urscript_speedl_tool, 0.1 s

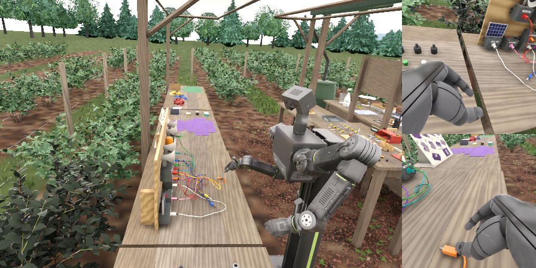R 218 861 1605, -67 74 6, 7 -1 100, 12, tips 12 22 105, 13 57 106, 5 37 62, -8 34 55, -18 33 50. L 332 719 885, 1 66 76, 97 -18 14, 11, tips 13 -23 105, 13 -57 106, 5 -37 62, -9 -33 55, -18 -33 50. Base. Camera 1739, 2 35 94, 100 -5 0

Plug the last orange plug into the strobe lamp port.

speedl(in_tool([-0.057, 0.000, 0.041, 0.00, 0.00, 0.00]), a=5) # right
rq_move(216) # right
set_thumb([0.000, 0.000, 0.000]) # right
set_index([0.000, 0.000, 0.000]) # right
set_middle([0.000, 0.000, 0.000]) # right
set_ring([0.000, 0.000, 0.000]) # right
set_little([0.000, 0.000, 0.000]) # right
speedl(in_tool([0.000, 0.000, 0.000, 0.00, 0.00, 0.00]), a=5) # left
rq_move(219) # left
set_thumb([0.000, 0.000, 0.000]) # left
set_index([0.000, 0.000, 0.000]) # left
set_middle([0.000, 0.000, 0.000]) # left
set_ring([0.000, 0.000, 0.000]) # left
set_little([0.000, 0.000, 0.000]) # left
set_base([0.000, 0.000, 0.00])
